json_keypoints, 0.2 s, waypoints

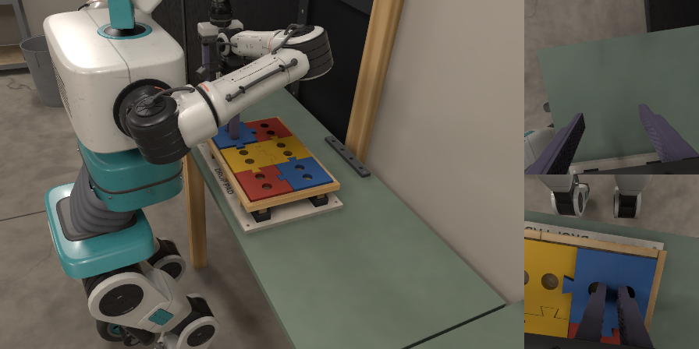R 342 73 74, 0 0 -100, 10 100 0, 17. L 422 314 131, 0 0 -100, 99 -11 0, 80. Base. Camera -125 -842 707, 42 68 -60, 87 -50 5
{"right": {"points": [341.1, 73.5, 194.0, 339.8, 55.2, 74.0, 343.5, 91.8, 74.0]}, "left": {"points": [422.5, 314.1, 251.1, 472.2, 309.1, 131.0, 372.4, 319.7, 131.2]}, "base": [0.0, 0.0, 0.000]}

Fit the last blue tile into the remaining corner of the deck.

{"right": {"points": [341.7, 74.3, 190.2, 340.3, 56.5, 70.2, 344.2, 92.0, 70.3]}, "left": {"points": [422.6, 314.1, 251.1, 472.2, 309.1, 130.9, 372.3, 319.8, 131.2]}, "base": [0.1, 0.0, 0.000]}
